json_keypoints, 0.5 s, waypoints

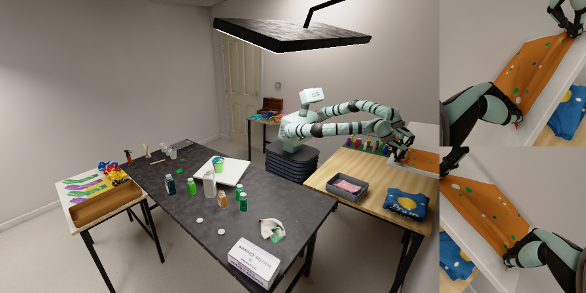R 721 -188 1123, 6 1 -100, 99 15 6, 0, tips 12 37 105, 19 40 105, 4 37 105. L 703 15 1124, 6 -1 -100, -99 8 -6, 0, tips 12 -32 106, 16 -37 104, 2 -40 106. Base. Camera 908 -1463 1704, -74 53 -42, 61 79 -8
{"right": {"points": [713.9, -189.6, 1242.6, 710.7, -189.7, 1122.2, 730.5, -186.7, 1123.4], "thumb": [12.2, 37.2, 105.1], "index": [19.1, 40.1, 104.9], "middle": [4.2, 36.6, 104.9]}, "left": {"points": [696.1, 16.1, 1243.5, 693.5, 16.2, 1123.1, 713.4, 14.5, 1124.3], "thumb": [11.9, -32.0, 105.7], "index": [16.1, -37.3, 103.7], "middle": [1.7, -40.0, 106.0]}, "base": [0.0, 0.0, 0.000]}

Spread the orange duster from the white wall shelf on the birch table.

{"right": {"points": [711.0, -190.7, 1247.2, 707.8, -191.1, 1126.8, 727.5, -188.0, 1127.9], "thumb": [14.8, 60.1, 95.0], "index": [15.7, 26.8, 98.0], "middle": [4.1, 31.3, 101.8]}, "left": {"points": [693.8, 16.0, 1247.9, 690.7, 16.2, 1127.5, 710.6, 14.5, 1128.7], "thumb": [15.5, -58.1, 94.8], "index": [16.0, -26.4, 98.8], "middle": [4.5, -31.0, 101.3]}, "base": [-0.1, 0.0, 0.000]}
